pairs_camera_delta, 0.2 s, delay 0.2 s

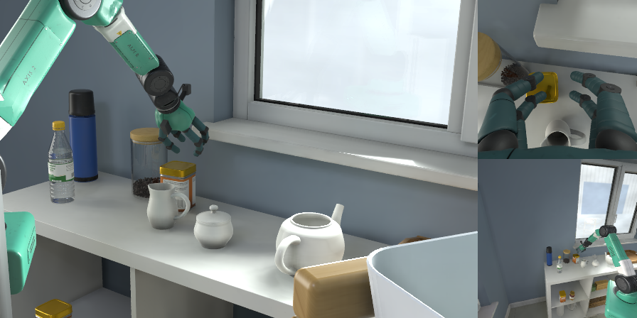R -126 -36 1707, 25 61 75, 90 14 -42, 41, tips 19 -29 147, 18 29 147, -18 28 146, -18 -27 147. Camera 607, 2 -96 -27

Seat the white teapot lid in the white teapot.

position x=+43 y=+5 z=-30 rotation rx=+1.5 ry=+0.4 rz=-1.2 grip=-13 thumb thumb_x=+0 thumb_y=+2 thumb_z=+0 index index_x=+0 index_y=-2 index_z=+0 middle middle_x=+0 middle_y=-1 middle_z=+0 ring ring_x=+0 ring_y=+0 ring_z=+0
